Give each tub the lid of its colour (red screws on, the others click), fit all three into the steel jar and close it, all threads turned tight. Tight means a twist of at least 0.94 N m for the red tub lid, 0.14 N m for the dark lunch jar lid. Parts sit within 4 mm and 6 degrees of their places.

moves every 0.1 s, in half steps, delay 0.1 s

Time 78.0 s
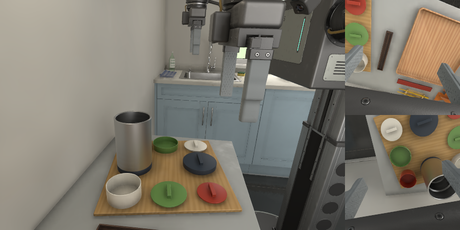C521 R520515427500600500498500400110e559418477 L525527320500600500498500400110e581436299

hold
B500500494
B500500479
R500500502 L500500502 B500500460
R499500506 L497498505 B500500446
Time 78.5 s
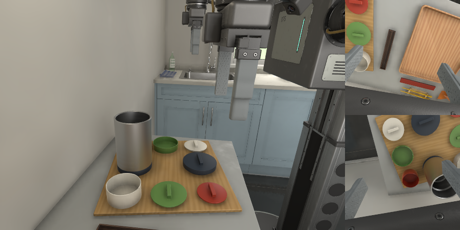C521 R520514431500600500494500400110e560418479 L521527323500600501495501400110e578436300

L496498509 B500500442
B500500448
B500500463
L503500495 B500500483
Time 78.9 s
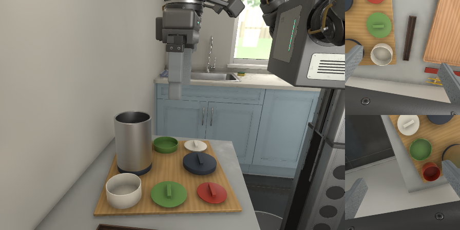C521 R520515450500600500479500402110e568418490 L504526344500600500479500402110e557436311

L505500489
R502500492
hold
L499500504
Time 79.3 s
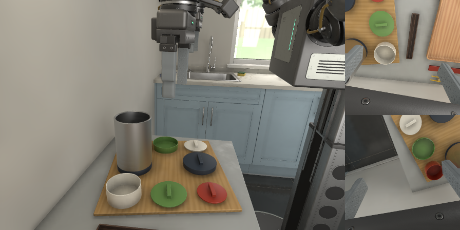C521 R521514451500600500477500403110e570418492 L504527344500600500478500403110e554436313

hold
hold
hold
hold
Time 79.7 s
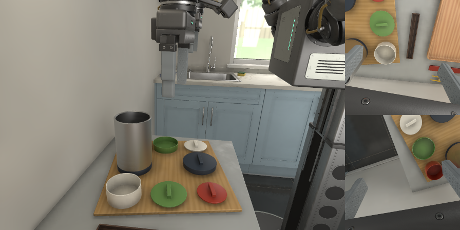C521 R521515451500600500477500403110e569418492 L504527345500600500478500403110e554436313

hold
hold
hold
L500500498
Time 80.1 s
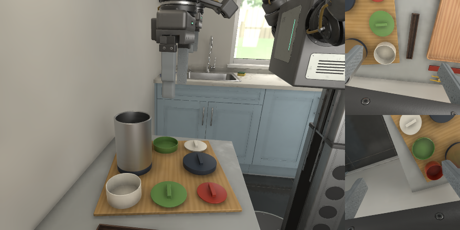C521 R521515451500600500477500403110e569418492 L504527344500600500478500403110e554436313

L502500490
L507502479500498502500
L509506469500496502500e521506480
L514510460501494502500e529508474
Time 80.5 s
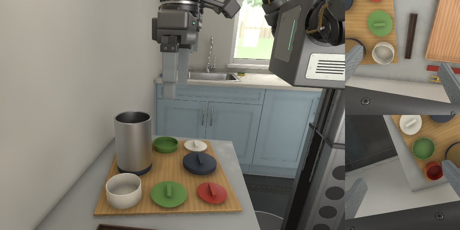C521 R521515451500600500477500403110e569418492 L504527342499600500478500402110e555437312

L518512451501494504500e534512469
L523518446501492504500e540518462
L530524441501492502500e543524459
L535532440501492502500e545530455
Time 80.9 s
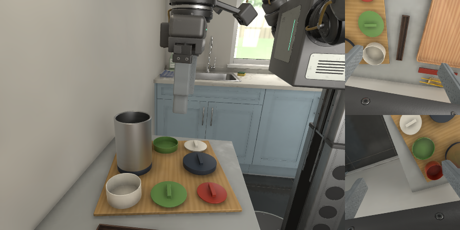C521 R521515451500600500477500403110e570418492 L508530332497600501483501401110e562439305

L540542444504494501500e548540452
L542552450506496501500e548548452
L547562458506498499500e546558451
L550570471508500500500e544566455
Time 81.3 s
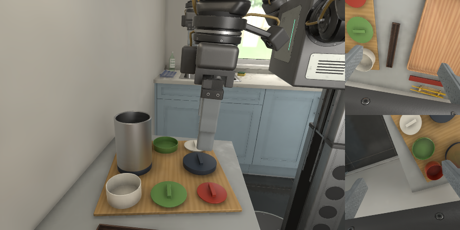C521 R521515451500600500477500403110e569418492 L516539321496600505487504401110e571447296

L551580485511502498500e536576459
L549588503511506496500e530584462
L544592521511512496500e518592467
L540594538513518497500e508594475
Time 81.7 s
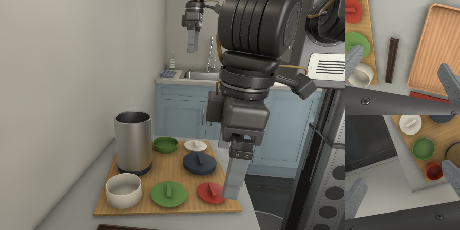C521 R521515451500600500477500403110e570418492 L526555319497599512484512402110e579462287

L536592556513522497500e498596481
L533590569513526497500e481596493
L528582583513530499500e471594499
L524574592510536500500e461588509
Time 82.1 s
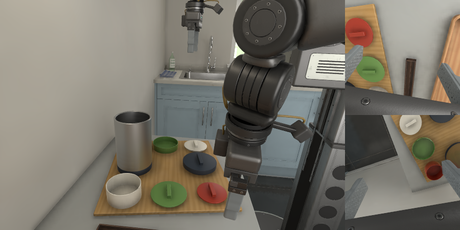C521 R521514451500600500477500403110e570418492 L533574331502598521469521407110e579481284

L521566595510540502500e449584517
L515554594508542502500e439568525
L511544591505544503500e431552531
L508534586501548506500e426542536
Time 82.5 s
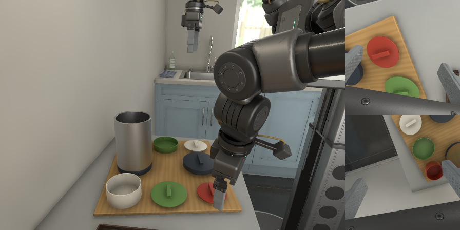C521 R521515451500600500477500403110e569418492 L536586349507596526445526420110e569497286

L509528576498548508500e424532542
L508522563496548509500e426520544
L502514552496546509500e430506543
L499508541493546511500e432496546
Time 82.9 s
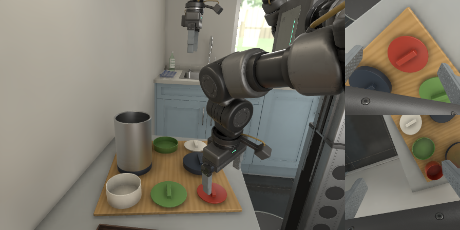C521 R521515451500600500477500403110e570418492 L538592364510597522420521443110e554504295

L495504530491542510500e436488545
L493502519489540512500e440480544
L491498510487536511500e444476544
L491496504488532509500e454476537
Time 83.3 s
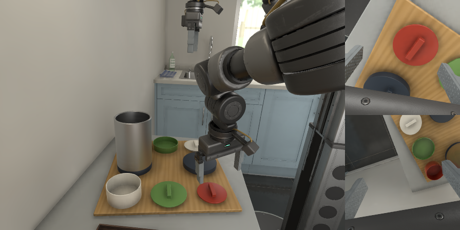C521 R521515451500600500477500403110e570418492 L537593369507599513406511468110e541502303

L488494499489528510500e463474534
L489494495490526508500e468474530
L489494493490520508500e471472526
L489494493490516506500e476478523
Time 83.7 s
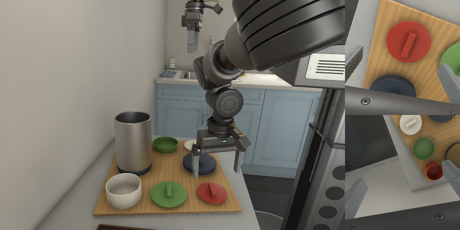C521 R521515451500600500477500403110e569418492 L534591369503600504401503486110e533497310

L491494496493512504500e482482516
L495496497
L499498498498504501500
hold
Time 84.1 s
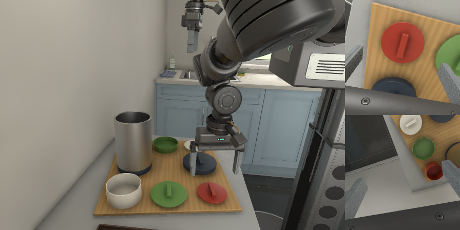C521 R521515451500600500477500403110e569418492 L533591368500600500400500493110e530493314

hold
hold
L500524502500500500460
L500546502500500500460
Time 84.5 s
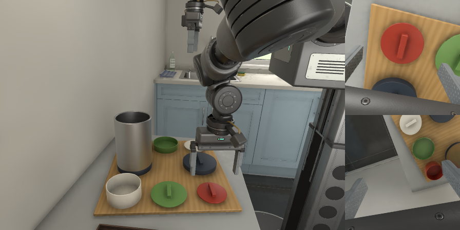C521 R521515451500600500477500403110e570418492 L533591368500600500400500494110e530493314

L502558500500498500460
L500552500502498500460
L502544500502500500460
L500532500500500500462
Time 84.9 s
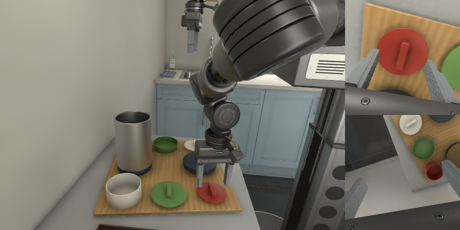C521 R521515451500600500477500403110e570418492 L533602368500600500400500493059e530500315

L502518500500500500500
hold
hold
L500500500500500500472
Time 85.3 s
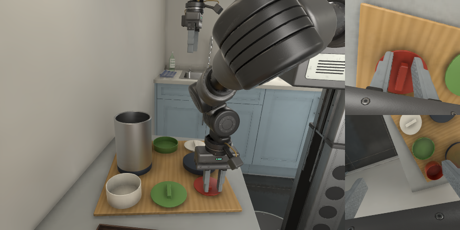C521 R521515451500600500477500403110e570418492 L533605368500600500400500493028e530503315

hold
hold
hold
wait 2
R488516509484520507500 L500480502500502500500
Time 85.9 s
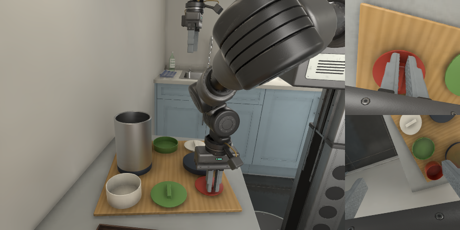C521 R521515451500600500477500403110e570418492 L533605368500600500400500493011e530503315

R473534520466542513500 L496462509500506500500
R461550534449560515500 L479452536500512500500e472466532
R455556543441566513500 L466456568498520500500e448468562
R453558544433568507500 L449460595498528500500e433468591
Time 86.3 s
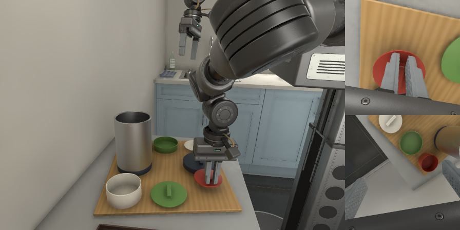C521 R516521455489597478451475416110e564422508 L531598372500600501400500498011e528499317

R453556540430566502500e471628684 L442468606500532500500
R454554538427564495500 L439474611500532500500
R454554538424560490500 L439478611500532500500
R453550540419554485500 L437478612500532500500
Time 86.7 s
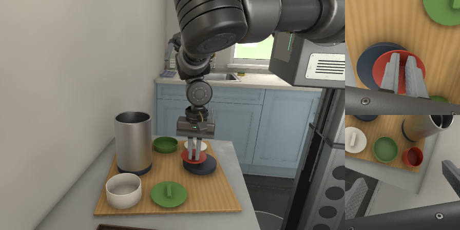C521 R506533463471578444423447465110e558445543 L519592392500600500402500520011e516494336

R457550541418548481500 L433480612502534500500
R457548543415540476500 L429480609502534500500
R455548545414534472500e539676563 L422480603501532502500e480482604
R455546545412526471500e535670533 L412480592500532502500e488478604
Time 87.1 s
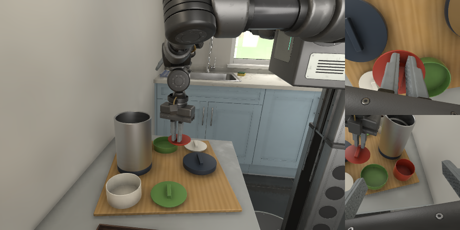C521 R498543471459544421413456521110e563479567 L506588414501600500409501542011e509492358

R459546544413520469500e533666510 L403482582500532502500e491478601
R468538540426512474500e525642491 L393482563502532500500
R476528531443506480500 L384484547502532500500
R486514515465502490500 L380492529502532500500
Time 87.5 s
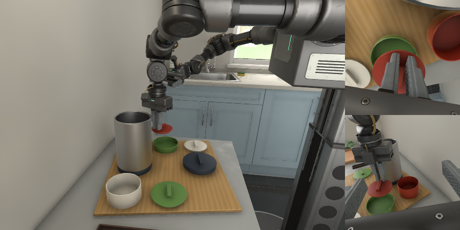C521 R490551480453508412412493547110e570510571 L486585430501600500421501561011e507488377

L391504519500528502500
L420520510500522502500
L454526505501516504500
L482522500
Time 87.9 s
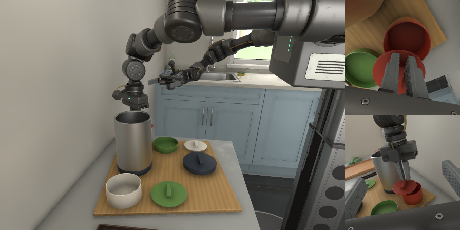C521 R489553481453500412412501547110e571519569 L467586434501600500433500574011e509490395

L494510499
L500502498500500500500
hold
hold
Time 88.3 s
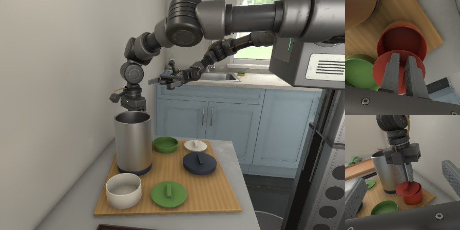C521 R489552481453500412412500547110e571519569 L466588434500600501435499576011e510493397

L489504487498500500500
L477506474
L472506471499500498500
L475506476
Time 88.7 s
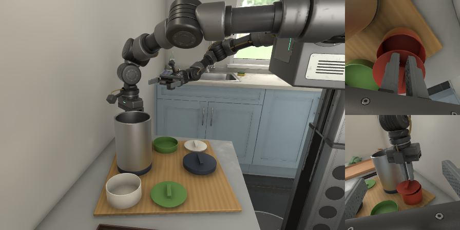C521 R489552481453500412412500547110e571519569 L463589431500600500435500576011e510494398

L487512487
L495522495
L500526500
L500522500500504502500
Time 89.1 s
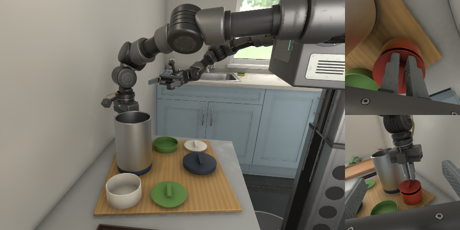C521 R489552481453500412412500547110e571519569 L461592429501600500435501576011e511498400

L497514505500530502500
L491510512500560500500
L489510520499592498500e516516547
L492510527498612500500e517516543
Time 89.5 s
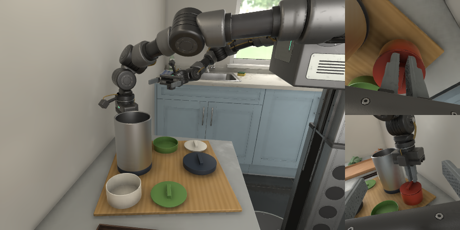C521 R489552481453500412412500547110e571519569 L459593430501600500456500590011e512499403

L497510530500620500500e515514534
L502510533500628498500e514510530
R489506502 L509512533487638493500e526516566
R486510515 L508512537485638494500e525512559
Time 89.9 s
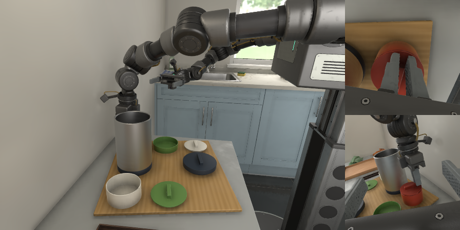C521 R491551478453500412412499547110e570519568 L460593435496600505530496595011e513499404

R490510514 L490510506496500499500 B500500501
R495502497 L496504501498502500500
hold
L505500489
